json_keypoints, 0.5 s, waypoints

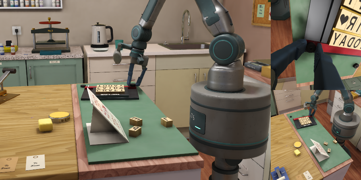R 364 -322 48, 21 -5 -98, 94 -28 22, 26. Base. Camera 817 1267 429, -28 -93 -24, -96 29 0
{"arm": {"points": [338.7, -315.4, 165.3, 342.4, -315.6, 43.1, 385.3, -328.3, 53.1]}, "base": [0.0, 0.0, 0.000]}

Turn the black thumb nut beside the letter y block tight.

{"arm": {"points": [341.9, -312.6, 165.9, 348.9, -316.4, 44.8, 377.5, -337.2, 52.6]}, "base": [0.0, -0.1, 0.000]}
